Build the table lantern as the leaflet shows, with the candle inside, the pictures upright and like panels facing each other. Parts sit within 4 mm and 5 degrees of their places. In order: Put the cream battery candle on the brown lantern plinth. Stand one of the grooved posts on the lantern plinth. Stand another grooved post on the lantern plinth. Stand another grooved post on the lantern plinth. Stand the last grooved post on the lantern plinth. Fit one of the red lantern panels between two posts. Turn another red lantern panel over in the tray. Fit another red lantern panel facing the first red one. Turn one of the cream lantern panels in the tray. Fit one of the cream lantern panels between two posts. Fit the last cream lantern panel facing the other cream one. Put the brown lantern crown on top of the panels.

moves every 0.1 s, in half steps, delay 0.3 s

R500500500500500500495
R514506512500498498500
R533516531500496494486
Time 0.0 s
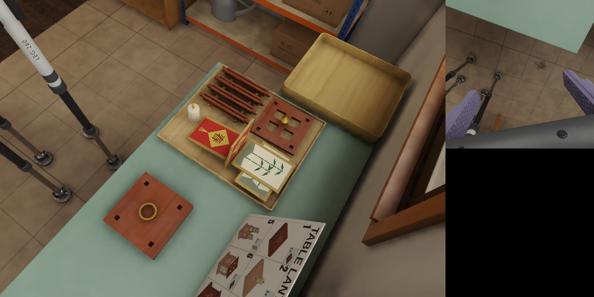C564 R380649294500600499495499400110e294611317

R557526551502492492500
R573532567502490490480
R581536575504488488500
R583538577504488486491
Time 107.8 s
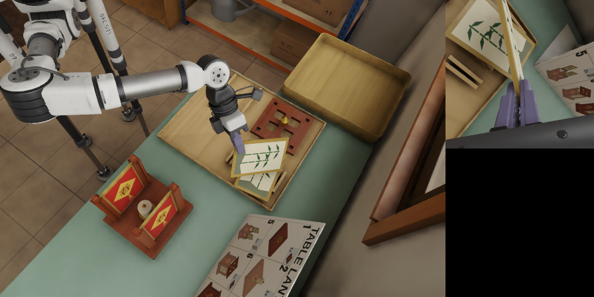C564 R520677337533585459537449423004e414620339

R488506502530474505500
R488508504528472506500
R488508504528472506500
R488510504528472506500
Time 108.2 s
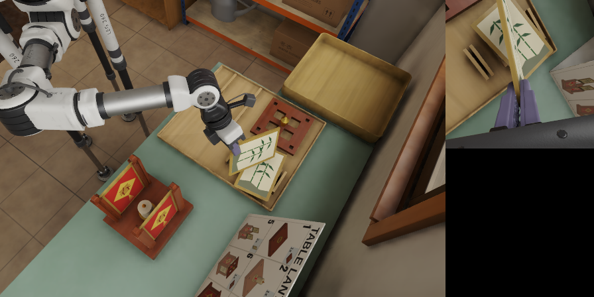C564 R517677337536592485554467423004e406626335

R488510504530474507500
R488510504528474506500
R488512504528474506500
R488516504524476504500
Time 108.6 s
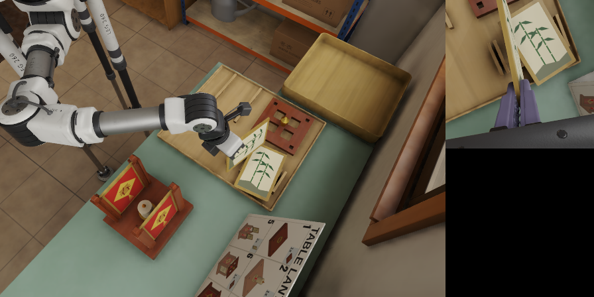C564 R514679338532594512570485431004e405635333

R490520502520482504500
R494524502512488504500
R496524502506494502500
R498516502502498500500
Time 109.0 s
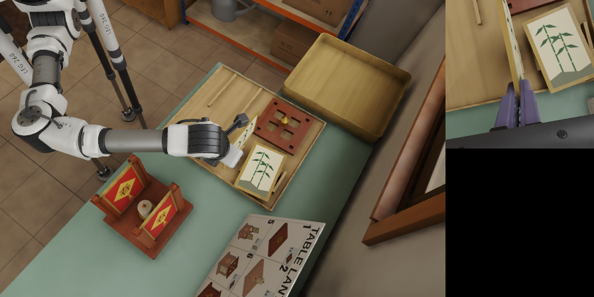C564 R512682339524591534582500443004e409642333

hold
hold
hold
R500504500496504498500
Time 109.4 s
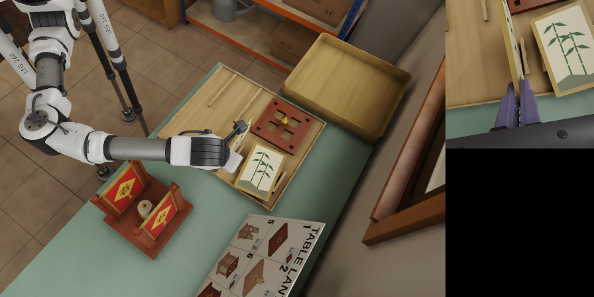C564 R511686339521590539584504446004e410646333

R498512500494506498500
R498520500494506498500
R500526500496504498500
R500528500
R500528500
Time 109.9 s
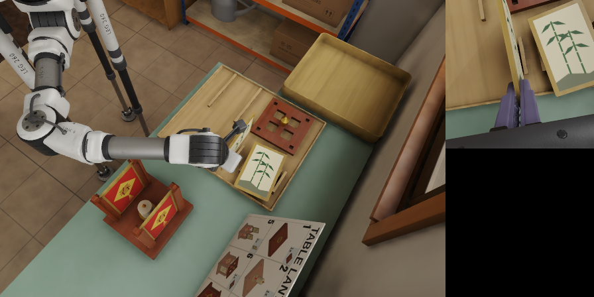C564 R511687339523590537583502444004e409646333

R500524500
R500522500
R500514500
hold
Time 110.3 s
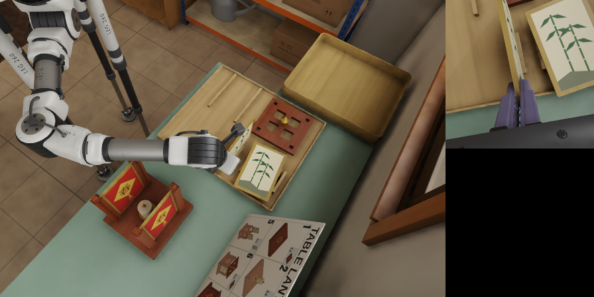C564 R511693339524591535582500443004e407648333

hold
R500502500500500502519
hold
hold
hold
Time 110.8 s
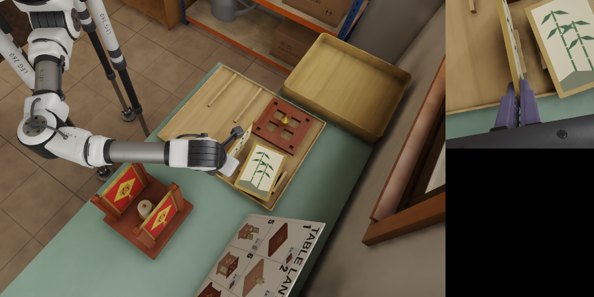C564 R511695339524591535582500443004e407650333

hold
hold
hold
hold
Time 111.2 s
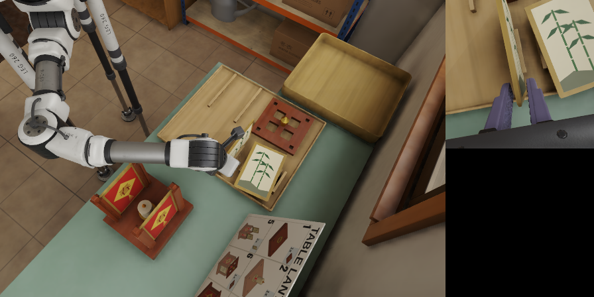C564 R511695339524591535582501443023e407650333

R492476490500500500503
R486452482
R488444482498500500500
R496452492494500502500
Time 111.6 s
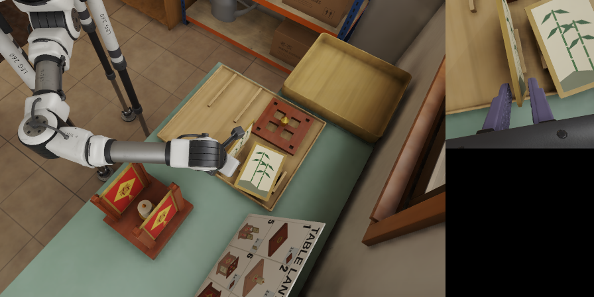C564 R511695339523591535582501443023e408650333

R506464508488500508500
R518470526482500512500
R529480545474500516500
R537486555470500519500
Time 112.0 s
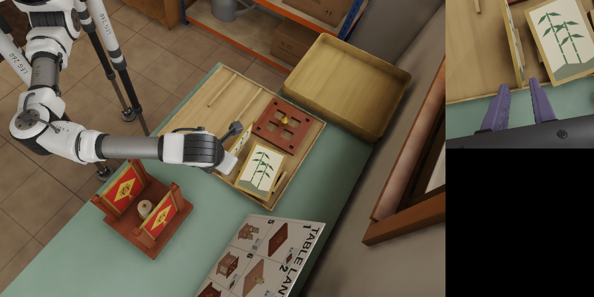C564 R509685336523592532582500443026e406644333

R541488561466500521500
R541486561466500521500
R539484561466500521500
R539482559468500519500
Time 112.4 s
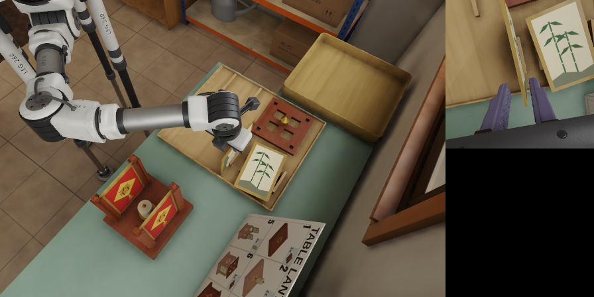C564 R515680346511598514582499443026e416634336

R539486559468500519500
R539492559466500519500
R539500557466498521500
R539506555466498521500
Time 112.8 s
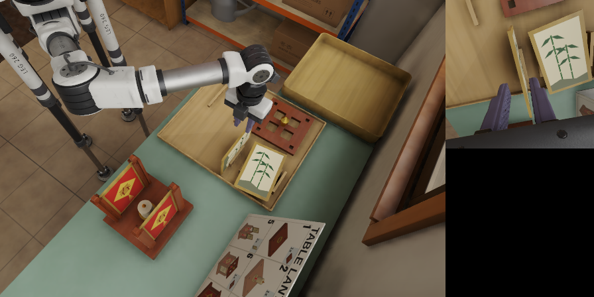C564 R524677358496599490582497443026e434623346

R533516547468500521500
R527524538468500521500
R520534526468500523500
R514542520470502523500e563526583
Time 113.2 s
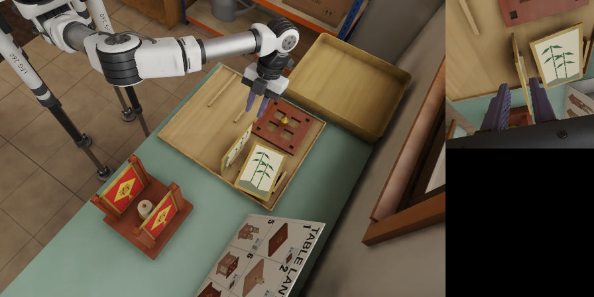C564 R532677370482592466583496444026e453620362

R510546512470502523500e553532579
R506546506472502522500
R498546496478500518500
R492542488484500514500
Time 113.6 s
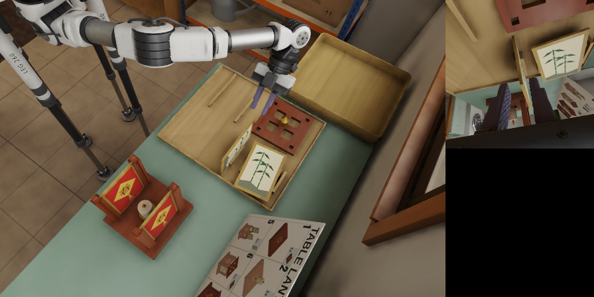C564 R536684375467578447583497444026e468625379

R488532484490500508500
R488524484
R492514488
hold
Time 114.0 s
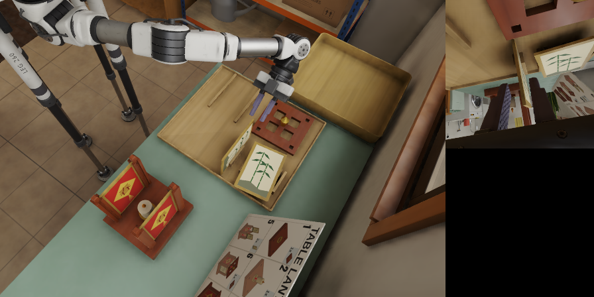C564 R535693374457565437582499443026e475633389

hold
hold
R492510490
R484522478
R480528472500502500500
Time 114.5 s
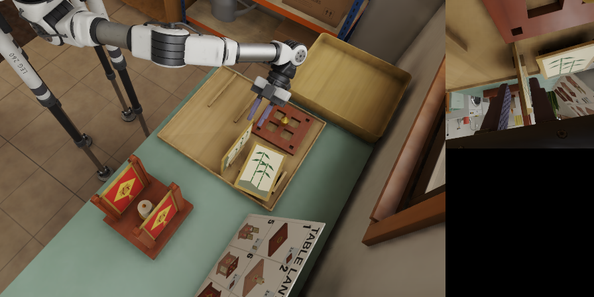C564 R534696373457564436582499443026e474635388

R482528474
R484520480
R490514486
hold
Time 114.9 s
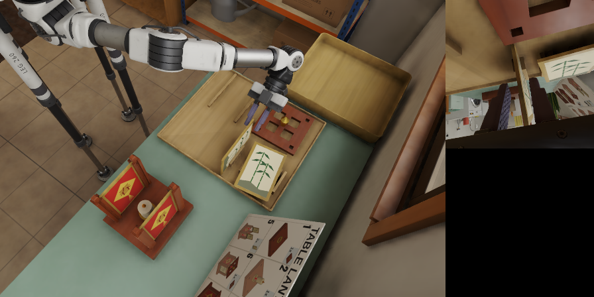C564 R531699369457564436582499443026e473636384

R498502498
hold
R500500500500500500474
hold
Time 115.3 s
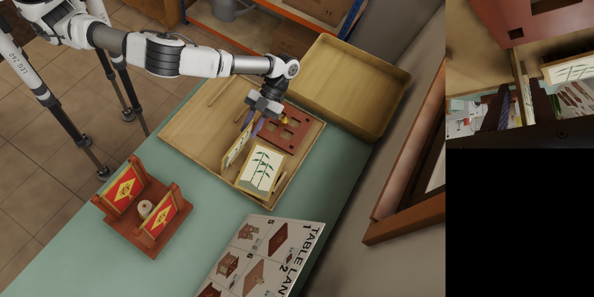C564 R529702366457564436582499443026e472636381

hold
hold
hold
hold
hold
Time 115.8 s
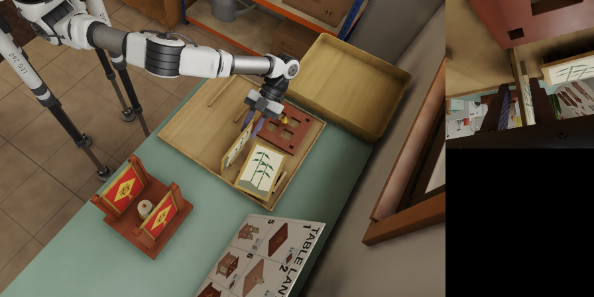C564 R529703366457564436582499443026e472636381

hold
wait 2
R500474500
R498448498500500498500
R490428490502504492500
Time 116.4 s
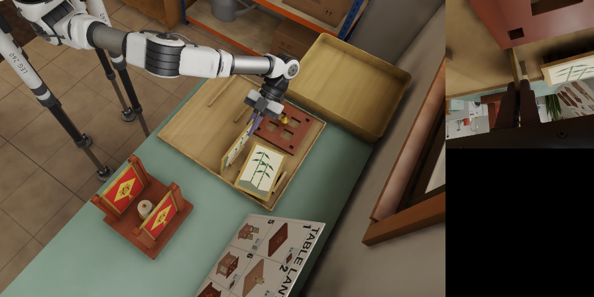C564 R529702366457564436582499443004e472636381

R480422482502510484500
R467420469504516476500
R459420463507520470500
R455424461509522466500
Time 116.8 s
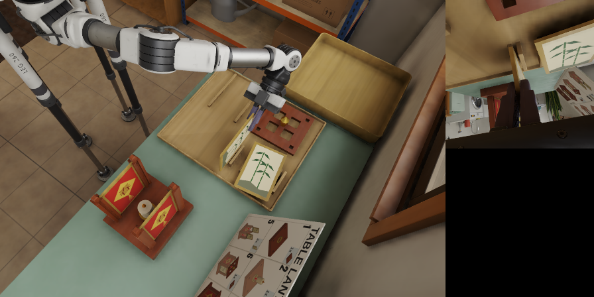C564 R528692364458566438581496442004e469630379

R455428461509522466500
R455428461507522468500
R453426461507522468500e409450452
R449424461507522468500e403468448
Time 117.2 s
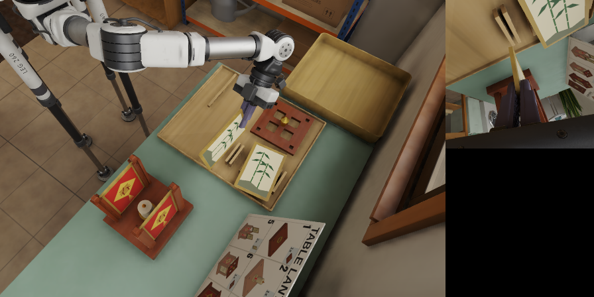C564 R519675357467577446570482431004e455615366

R447422461507522468500e403488444
R445418461507524468500e403484454
R445416461507524468500e405488462
R441414463507524470500e407494468
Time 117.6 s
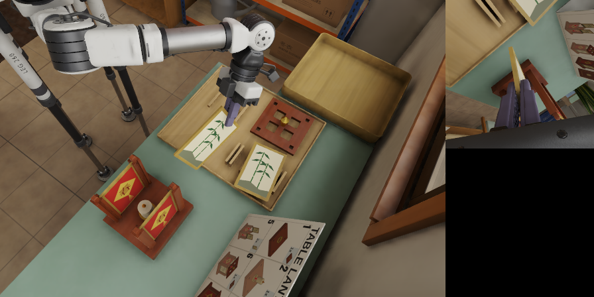C564 R509660349479586454553471420004e436605356

R439418461507524470500e406494476
R441426457507524470500
R441434455507524470500
R441444453509524470500
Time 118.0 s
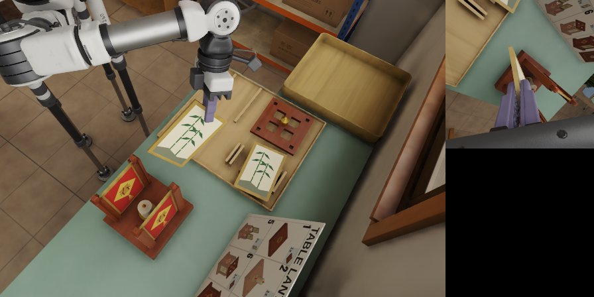C564 R497642341493592461531465411004e415603347

R441454449509524468500
R441464445509524468500
R441470441507524468500
R443476439507524468500
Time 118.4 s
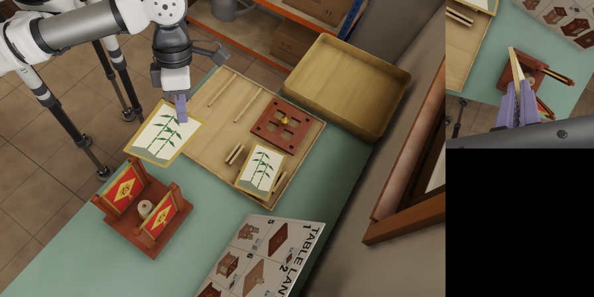C564 R484629332508594466507466406004e395601344

R445480437507524468500
R447482437507522468500
R447482437507522468500
R449484435507524470500e442544499
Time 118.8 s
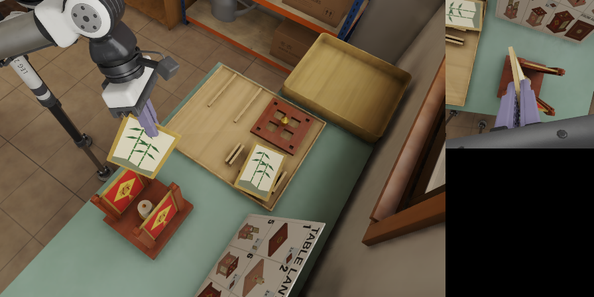C564 R472623320524592469483472405004e377605343

R451484435507526470500
R453488433507524470500
R453490435505524470500
R459496443504522474500
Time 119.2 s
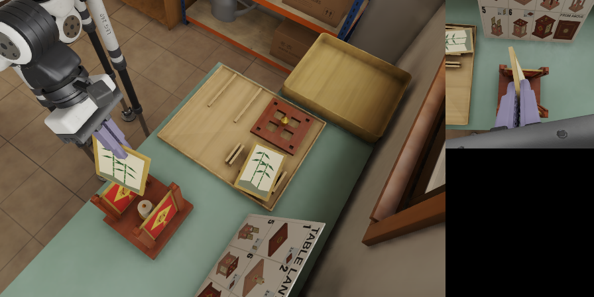C564 R461620306539586468462483409004e362614343

R467502455502518480500e464520511
R480512472502510488500e472510512
R490518486502504494500e482512506
R496514496500502498500
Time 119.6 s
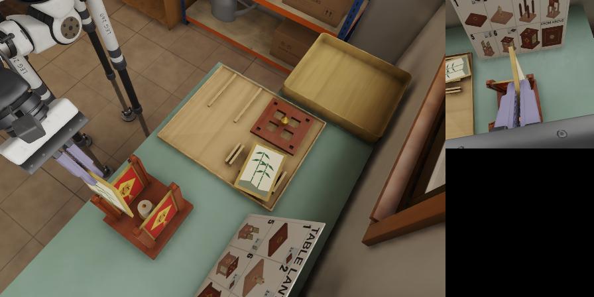C564 R452618293550579464446496416004e353622344

hold
R500500500500500500500
hold
R502502500
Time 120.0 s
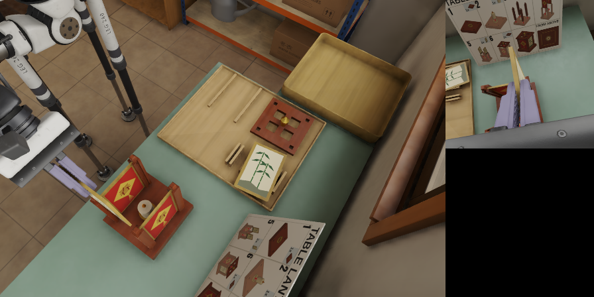C564 R450621291552577462442499418004e349624346

R502514500
R500528498502500500500
R498532498
R500528500
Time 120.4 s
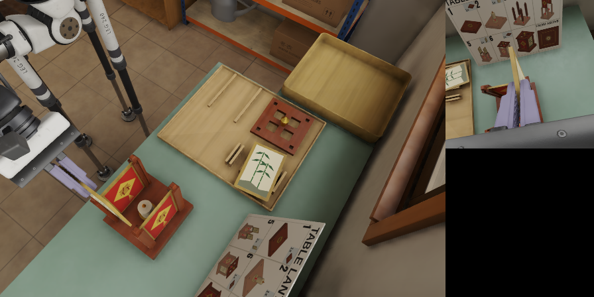C564 R450621291552577462443499418004e349624345

hold
R500504500
hold
hold
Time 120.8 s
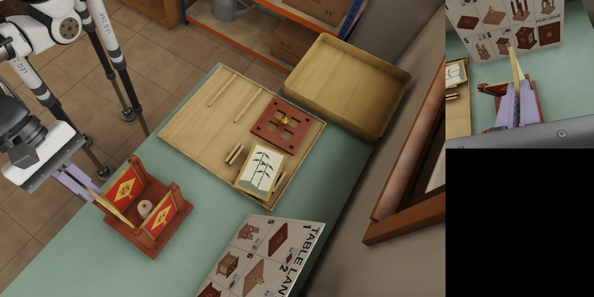C564 R450627290552577463442500418004e348627345

hold
R498506500500498500500
R498512500
R498520498
R500528500
R500542500
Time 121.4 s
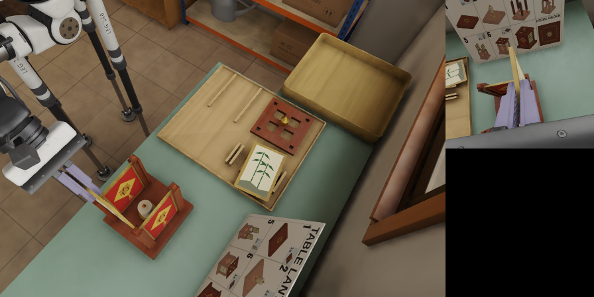C564 R450628290552577463443500418004e347628345

R500556500
R500574500
R500586500
R500590500
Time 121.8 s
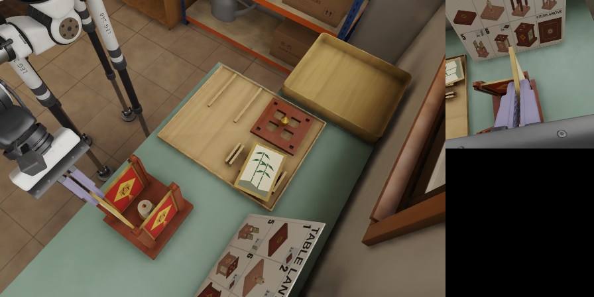C564 R450634290552577463443500418004e346632345

R502588502
R502582502
R500574500
R500562500500500498500
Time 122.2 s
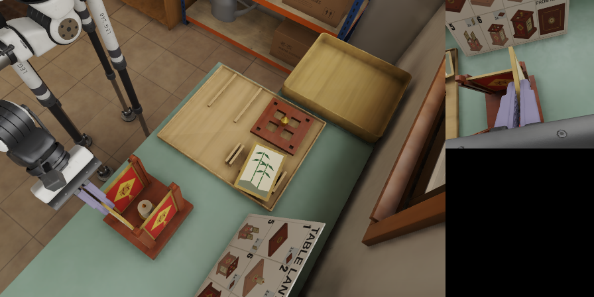C564 R450651290552577463443500418004e342641346

R500550502
R500538502
R500528500
R502516500
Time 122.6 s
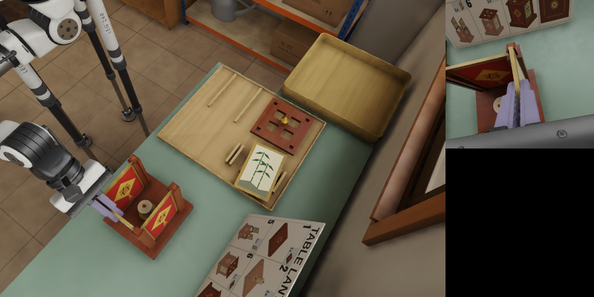C564 R450667290552577463443499418004e340650348

hold
hold
R500502500500500500519
hold
